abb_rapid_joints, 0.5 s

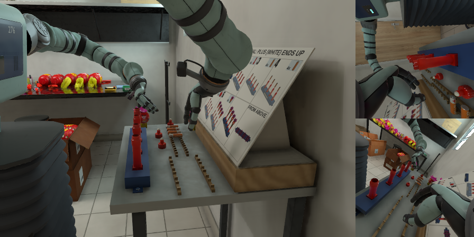R joints 111 43 -121 76 -25 59 92, 520 -70 932, -24 1 -97, 4 100 0, 30, tips 13 18 105, 18 60 105, 4 61 105. L joints 36 86 -51 115 -36 31 30, 451 230 894, 67 -35 -66, 34 93 -15, 22, tips 13 -22 105, 17 -57 106, 3 -56 106. Torso joints 229. Base. Camera 405 -629 1107, 14 95 -28, 99 -15 0
T_ROB_R: MoveAbsJ [111.0,42.7,-121.0,75.6,-25.1,58.9,91.5], vmax, fine, tool0;
T_ROB_R: g_MoveTo 30.5;
T_ROB_R: Set_thumb [13.0,17.6,104.5];
T_ROB_R: Set_index [18.1,60.5,105.3];
T_ROB_R: Set_middle [3.9,60.8,105.4];
T_ROB_L: MoveAbsJ [35.6,85.6,-51.1,114.9,-36.2,30.5,29.9], vmax, fine, tool0;
T_ROB_L: g_MoveTo 22.0;
T_ROB_L: Set_thumb [13.0,-22.0,104.9];
T_ROB_L: Set_index [17.3,-56.9,105.8];
T_ROB_L: Set_middle [3.3,-56.3,105.7];
Set_torso [229.4];
Set_base [0.0,0.0,0.0];

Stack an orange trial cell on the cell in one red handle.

T_ROB_R: MoveAbsJ [111.1,42.8,-121.0,75.8,-25.0,58.8,91.6], vmax, fine, tool0;
T_ROB_R: g_MoveTo 30.3;
T_ROB_R: Set_thumb [13.1,17.0,104.6];
T_ROB_R: Set_index [18.1,60.0,105.4];
T_ROB_R: Set_middle [3.9,60.4,105.4];
T_ROB_L: MoveAbsJ [72.6,71.0,-82.4,91.3,-58.7,49.6,78.1], vmax, fine, tool0;
T_ROB_L: g_MoveTo 22.5;
T_ROB_L: Set_thumb [13.1,-22.1,104.9];
T_ROB_L: Set_index [17.3,-57.1,105.8];
T_ROB_L: Set_middle [3.3,-56.4,105.7];
Set_base [-0.1,-0.1,0.0];
